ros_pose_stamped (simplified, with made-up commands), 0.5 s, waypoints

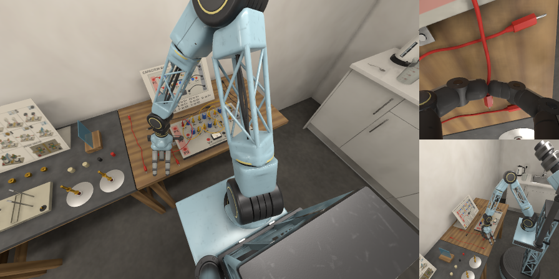R 484 227 39, 0 21 -98, -94 32 7, 0, tips 0 -14 158, 30 119 162, 0 8 161, -30 119 162. Base. Camera 4 173 789, 51 -24 -83, -43 -90 0
pose: {position: {x: 0.4837, y: 0.2271, z: 0.0386}, orientation: {x: -0.576, y: 0.811, z: 0.085, w: 0.063}}
gripper: {position: 0.0000}
thumb: {thumb_x: 0.0000, thumb_y: -0.0137, thumb_z: 0.1576}
index: {index_x: 0.0303, index_y: 0.1187, index_z: 0.1616}
middle: {middle_x: 0.0000, middle_y: 0.0077, middle_z: 0.1608}
ring: {ring_x: -0.0303, ring_y: 0.1188, ring_z: 0.1622}
base: {forward: 0.0000, left: 0.0000, turn_left: 0.000}

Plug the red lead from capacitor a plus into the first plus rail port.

pose: {position: {x: 0.4831, y: 0.2240, z: 0.0619}, orientation: {x: -0.576, y: 0.811, z: 0.087, w: 0.062}}
gripper: {position: 0.0003}
thumb: {thumb_x: 0.0000, thumb_y: -0.0113, thumb_z: 0.1564}
index: {index_x: 0.0303, index_y: 0.1137, index_z: 0.1659}
middle: {middle_x: 0.0000, middle_y: 0.0017, middle_z: 0.1576}
ring: {ring_x: -0.0303, ring_y: 0.1130, ring_z: 0.1663}
base: {forward: 0.0000, left: 0.0000, turn_left: 0.001}
